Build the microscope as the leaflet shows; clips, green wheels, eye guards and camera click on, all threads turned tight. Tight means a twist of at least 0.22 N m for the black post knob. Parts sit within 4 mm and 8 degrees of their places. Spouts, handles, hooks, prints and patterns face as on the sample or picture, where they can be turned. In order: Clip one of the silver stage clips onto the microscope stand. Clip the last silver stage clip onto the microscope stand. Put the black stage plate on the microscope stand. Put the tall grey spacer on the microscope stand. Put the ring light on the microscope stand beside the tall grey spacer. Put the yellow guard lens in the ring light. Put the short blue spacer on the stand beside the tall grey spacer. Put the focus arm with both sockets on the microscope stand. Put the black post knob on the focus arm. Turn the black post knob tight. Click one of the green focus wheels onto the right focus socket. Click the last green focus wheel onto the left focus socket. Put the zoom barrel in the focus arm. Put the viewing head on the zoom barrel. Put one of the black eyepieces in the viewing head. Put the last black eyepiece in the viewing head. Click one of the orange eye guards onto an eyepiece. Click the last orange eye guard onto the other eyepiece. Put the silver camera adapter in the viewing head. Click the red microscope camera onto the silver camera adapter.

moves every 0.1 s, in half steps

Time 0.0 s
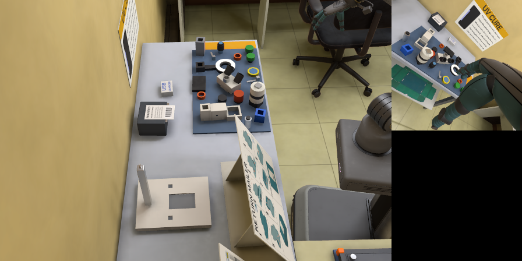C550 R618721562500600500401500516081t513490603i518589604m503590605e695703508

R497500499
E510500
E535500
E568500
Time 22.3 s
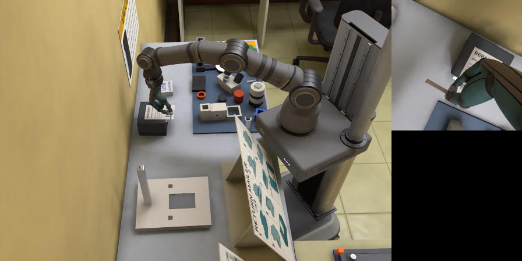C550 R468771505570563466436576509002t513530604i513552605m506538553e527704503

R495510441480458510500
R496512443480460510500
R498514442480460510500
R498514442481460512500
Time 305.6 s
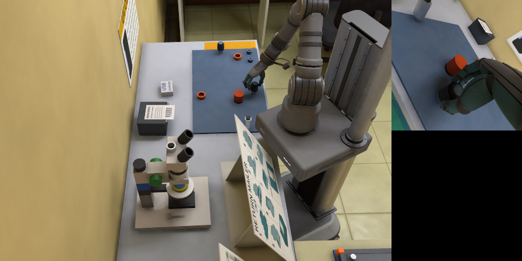C550 R555791559499600500408499462037t513514605i518564605m504564605e589678531

Rt500505500i500495500m500495500
Rt500505500i500495500m500495500
Rt500505500i500495500m500495500
Rt500500499i500499500m500495500
Rt500505499i500497499m500499500
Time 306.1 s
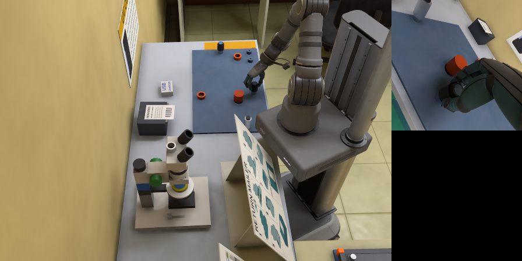C550 R555791559499600500408499462028t513517605i518558606m504558606e588678531

Rt501513497i500493498m500498499
Rt502521495i499489497m500497498
Rt502521495i499488497m500495498
Rt501517496i499489497
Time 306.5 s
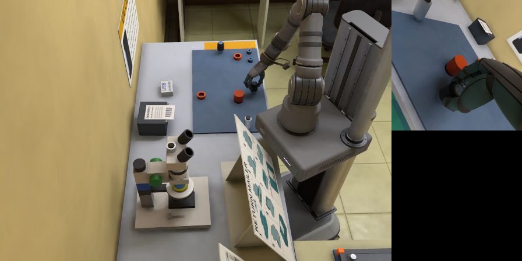C550 R555791559499600500408499462026t513520604i518558605m504558605e589678531

Rt501513497i500491498
hold
hold
R498482499
R496462499
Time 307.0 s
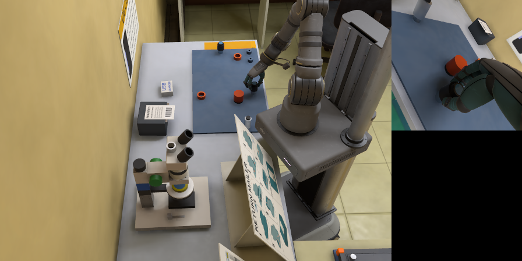C550 R555791559499600500408499462026t513520605i518558605m504558605e588678531

R479438498502496501500
R459424495505490503500
R437416485508484506500t501515496i499489497
R423412472509482508500t501517495i499488497m500494498
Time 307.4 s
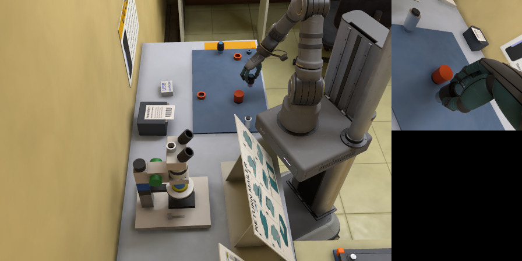C550 R549778558498600502410499457026t513520605i518558605m504558605e586672522

R414414460509480510500t501519494i499487496m500493497
R408420456510478512500
R406426450510478512500m500493498
R407428444508478512500
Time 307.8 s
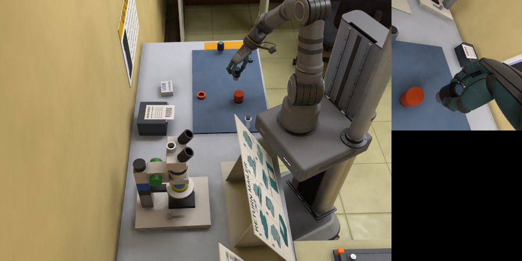C550 R533763551491599508416497445025t513520604i518557605m503558605e582667510

R409430437507480510500
R412432432507480510500
R416436424507480510500
R420436419506480513500
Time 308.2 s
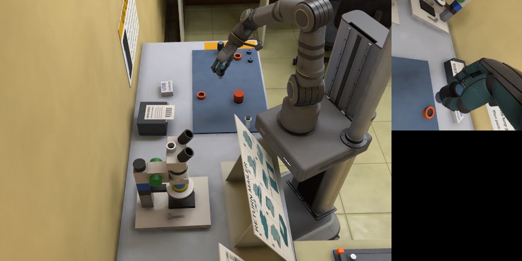C550 R517750539484598511424494435025t513520604i518557605m503558605e581665499

R427438413506480513500
R432440407505482511500
R440442401505482511500
R445442397503482512500e510504435
